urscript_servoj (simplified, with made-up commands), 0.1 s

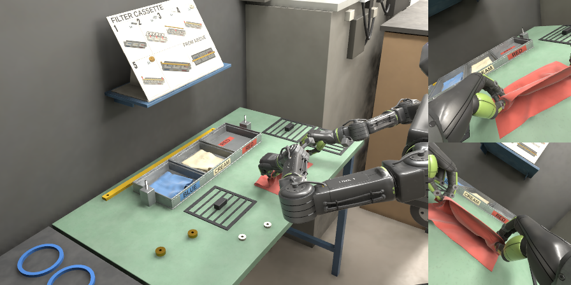R joints 38 57 -63 131 -2 -62 80, 478 -164 48, 46 16 -87, 88 4 47, 0, tips 15 45 121, 23 56 124, 6 53 123, -10 43 56, -22 42 51. L joints 77 38 -92 108 35 -51 79, 529 31 49, 13 -30 -95, -95 23 -20, 0, tips 16 -44 122, 24 -57 125, 5 -56 124, -10 -43 56, -22 -42 51. Torso joints 367. Base. Camera -1 1255 915, 47 -74 -48, -86 -51 -5
right: servoj([0.6642, 0.9907, -1.0950, 2.2864, -0.0355, -1.0800, 1.3904])
right: rq_move(255)
right: set_thumb([0.015, 0.045, 0.121])
right: set_index([0.023, 0.056, 0.124])
right: set_middle([0.006, 0.053, 0.123])
right: set_ring([-0.010, 0.043, 0.056])
right: set_little([-0.022, 0.042, 0.051])
left: servoj([1.3450, 0.6550, -1.6051, 1.8896, 0.6067, -0.8856, 1.3844])
left: rq_move(255)
left: set_thumb([0.016, -0.044, 0.122])
left: set_index([0.024, -0.057, 0.125])
left: set_middle([0.005, -0.056, 0.124])
left: set_ring([-0.010, -0.043, 0.056])
left: set_little([-0.022, -0.042, 0.051])
set_torso([0.367])
set_base([0.000, 0.000, 0.0000])

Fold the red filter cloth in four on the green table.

right: servoj([0.6947, 0.9876, -1.0860, 2.2720, 0.0204, -1.0774, 1.3699])
right: set_thumb([0.018, 0.063, 0.113])
right: set_index([0.021, 0.045, 0.120])
right: set_middle([0.005, 0.045, 0.119])
right: set_ring([-0.011, 0.043, 0.056])
right: set_little([-0.021, 0.041, 0.051])
left: servoj([1.3614, 0.6484, -1.6024, 1.8639, 0.6482, -0.8736, 1.3604])
left: set_thumb([0.018, -0.064, 0.112])
left: set_index([0.022, -0.046, 0.120])
left: set_middle([0.005, -0.045, 0.119])
left: set_ring([-0.011, -0.042, 0.056])
left: set_little([-0.021, -0.042, 0.051])
